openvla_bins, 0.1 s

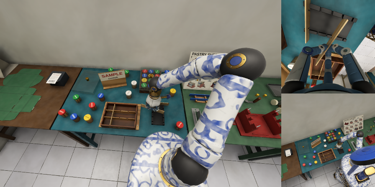R 79 98 785, 1 58 82, -34 77 -54, 0, tips 0 -10 146, 5 3 145, -5 3 146. Base. Camera 794, 0 -58 -81

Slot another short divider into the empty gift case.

119 128 127 128 136 140 47 128 128 128 128 128 128 128 128 128 128 128 128
